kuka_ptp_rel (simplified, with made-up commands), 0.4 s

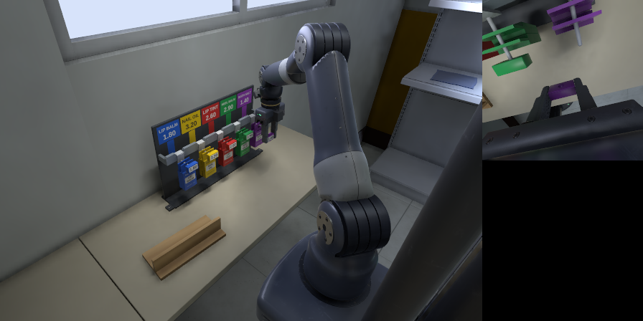R joints 35 47 67 -2 69 -34, 491 -303 175, -7 2 -100, -1 -100 -2, 40. Torso joints 541. Base. Camera -35 448 737, 53 -60 -59, -74 -67 2

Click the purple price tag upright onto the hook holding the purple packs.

PTP_REL {A1 1.18, A2 5.50, A3 -11.23, A4 0.00, A5 5.00, A6 -1.30}
GRIP(0.0)
